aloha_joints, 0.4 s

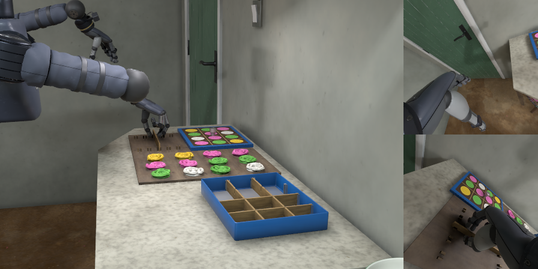R joints 74 -9 -93 80 38 -92 97, 508 157 33, 0 0 -100, 99 -13 0, 18, tips 15 31 124, 24 63 125, 6 63 125, -10 41 66, -21 39 59. L joints 67 107 -47 126 80 -79 51, 380 480 265, 0 0 -100, -88 -48 0, 96, tips 15 12 123, 21 -106 124, 4 -106 125, -13 -107 122, -28 -104 102. Torso joints 640. Base. Camera 148 -1454 436, 31 92 -24, 95 -32 0
[1.172, 1.873, -0.818, 2.198, 1.390, -1.386, 0.895, 1.00, 0.015, 0.012, 0.123, 0.021, -0.106, 0.124, 0.004, -0.106, 0.125, -0.013, -0.107, 0.122, -0.028, -0.104, 0.102, 1.293, -0.158, -1.625, 1.391, 0.658, -1.598, 1.700, 0.18, 0.015, 0.031, 0.124, 0.024, 0.063, 0.125, 0.006, 0.063, 0.125, -0.010, 0.041, 0.066, -0.021, 0.039, 0.059, 0.640, 0.000, 0.000, 0.000]

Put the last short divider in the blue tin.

[1.172, 1.873, -0.818, 2.198, 1.390, -1.386, 0.895, 1.00, 0.015, 0.012, 0.123, 0.021, -0.106, 0.124, 0.004, -0.106, 0.125, -0.013, -0.107, 0.122, -0.028, -0.104, 0.102, 1.293, -0.158, -1.625, 1.391, 0.658, -1.598, 1.700, 0.04, 0.015, 0.038, 0.124, 0.024, 0.055, 0.125, 0.006, 0.056, 0.125, -0.010, 0.041, 0.066, -0.021, 0.040, 0.059, 0.640, 0.000, 0.000, 0.000]
